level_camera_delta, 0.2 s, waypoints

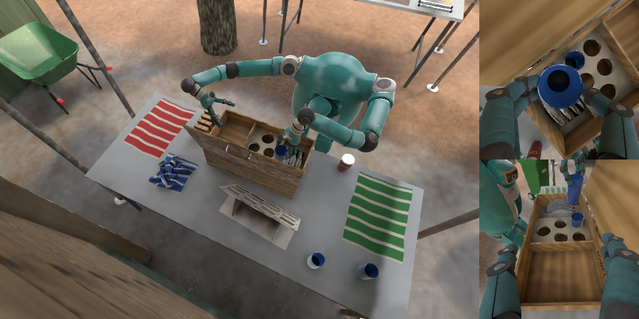R -105 1012 843, 77 53 -36, -42 -1 -91, 126, tips 0 -75 146, 12 74 147, -12 74 147. L 171 1041 632, -32 94 -14, -42 -1 91, 55, tips 0 38 145, 12 -35 146, -12 -34 146. Base. Camera 1382, -3 87 49, 100 3 0

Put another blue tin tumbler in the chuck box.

R501500500500500500500t500499500i500501500m500500500 L457500515499499500485t500481496i500516497m500515497 B500500500
